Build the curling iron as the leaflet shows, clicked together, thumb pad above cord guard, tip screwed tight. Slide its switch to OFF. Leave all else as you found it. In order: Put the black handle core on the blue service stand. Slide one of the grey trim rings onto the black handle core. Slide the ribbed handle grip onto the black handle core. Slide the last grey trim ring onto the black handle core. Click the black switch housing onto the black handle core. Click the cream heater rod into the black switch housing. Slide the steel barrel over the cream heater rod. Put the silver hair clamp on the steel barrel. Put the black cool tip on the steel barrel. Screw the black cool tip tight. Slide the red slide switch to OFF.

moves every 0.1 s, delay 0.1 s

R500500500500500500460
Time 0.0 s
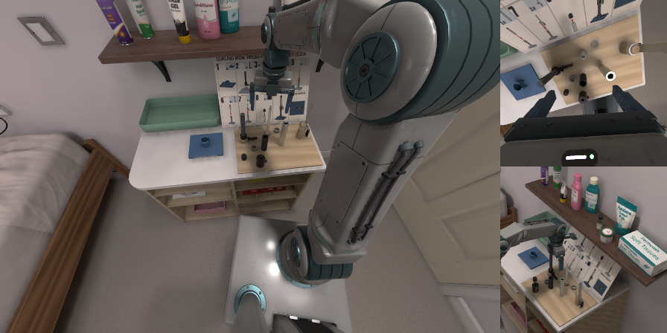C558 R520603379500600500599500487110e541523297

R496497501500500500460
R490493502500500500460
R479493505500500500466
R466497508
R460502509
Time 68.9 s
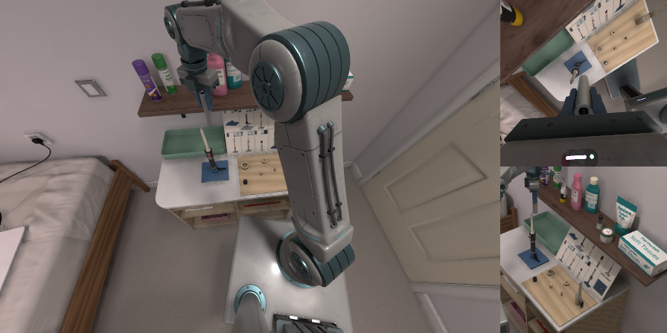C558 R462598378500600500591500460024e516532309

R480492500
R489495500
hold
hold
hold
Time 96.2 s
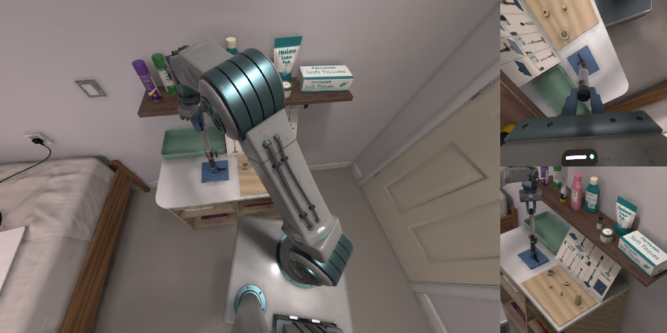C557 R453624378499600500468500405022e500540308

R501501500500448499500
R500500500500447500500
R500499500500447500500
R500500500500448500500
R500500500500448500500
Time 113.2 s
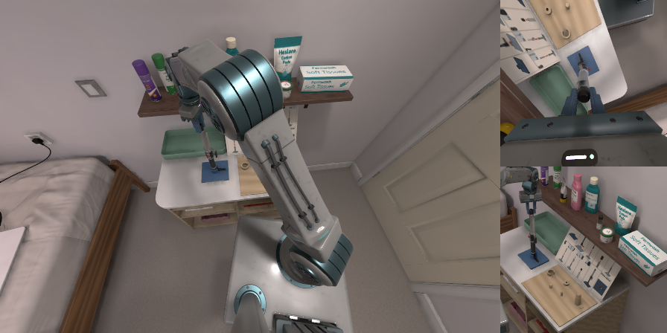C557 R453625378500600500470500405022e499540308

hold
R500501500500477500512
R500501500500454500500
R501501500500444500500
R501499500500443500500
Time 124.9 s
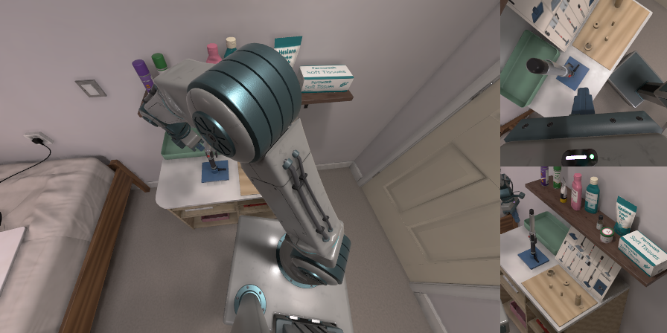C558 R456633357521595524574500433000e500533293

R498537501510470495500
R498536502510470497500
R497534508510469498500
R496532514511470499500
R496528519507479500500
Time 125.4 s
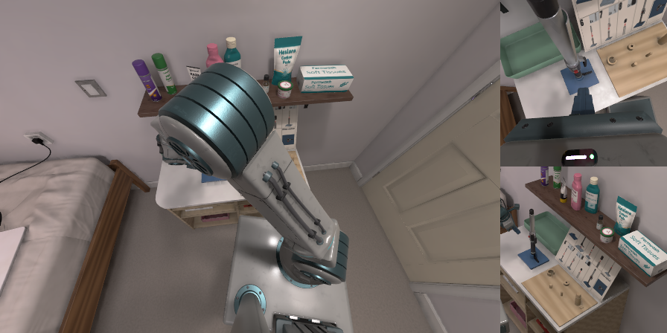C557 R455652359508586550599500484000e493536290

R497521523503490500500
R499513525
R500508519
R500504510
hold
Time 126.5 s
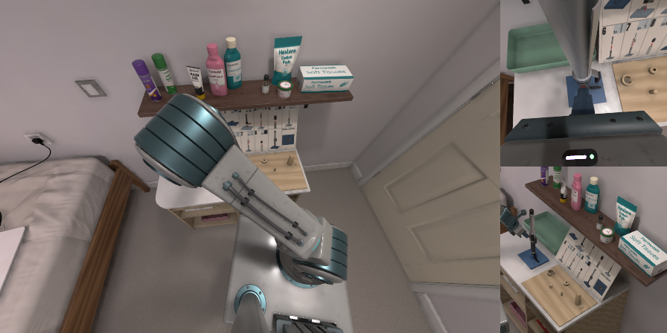C558 R454663371498583556600500504000e482545292

R500505500
R500505499500499500500
R500506500
R500506500
R500506500
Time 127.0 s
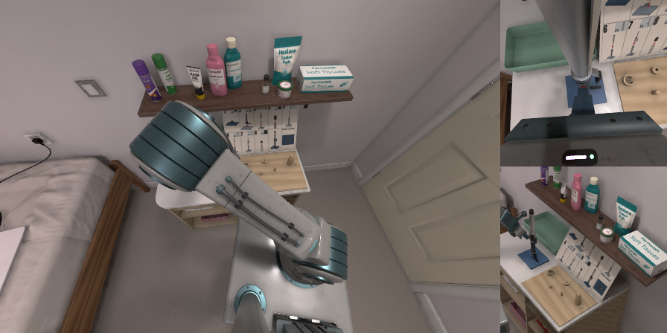C557 R454666371497583556600500505000e479547292

R500500500
hold
hold
R501500500
hold
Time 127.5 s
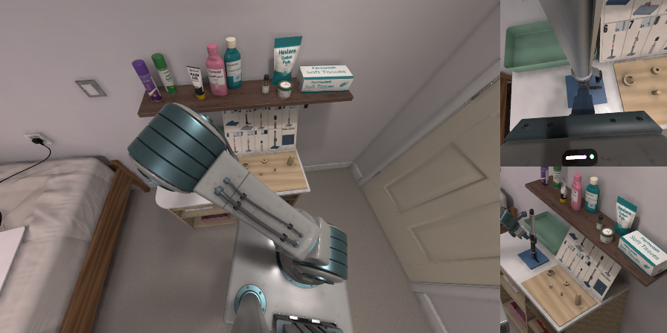C557 R453666371497583556600500505000e479547291

hold
hold
R501494492
R501487483500500500540
R501479476500500500540
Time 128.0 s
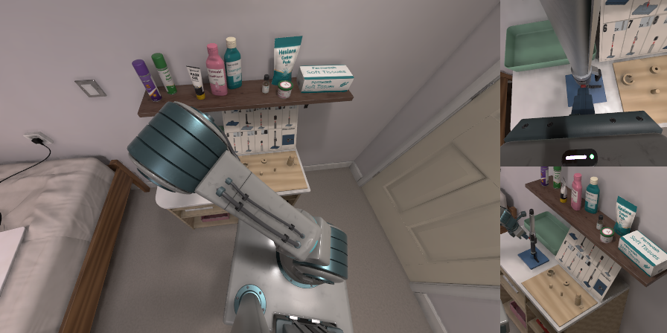C558 R454664369497583556600500505000e480546290

R501474475500500500540
R501473476500500500540
R502475477500500500540
R501480481500500500532
R501485487
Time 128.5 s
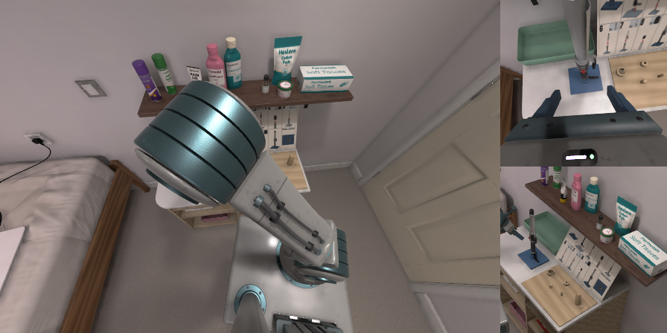C557 R454651356497583556600501505104e491535282

R501492493
hold
hold
hold
hold
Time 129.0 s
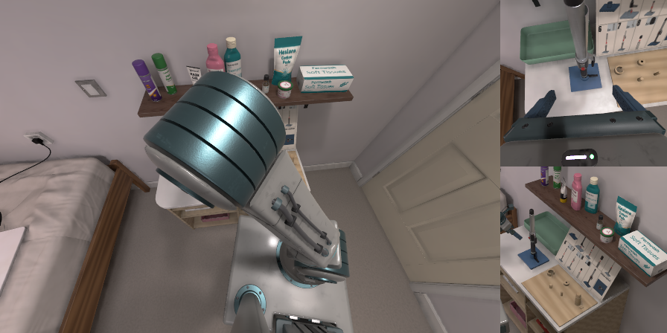C558 R455648354497583556600500505110e495532280

hold
hold
hold
hold
hold
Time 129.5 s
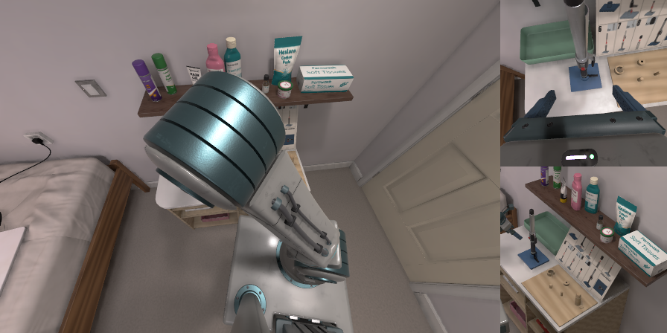C558 R455648354497583556600500505110e495532280

done
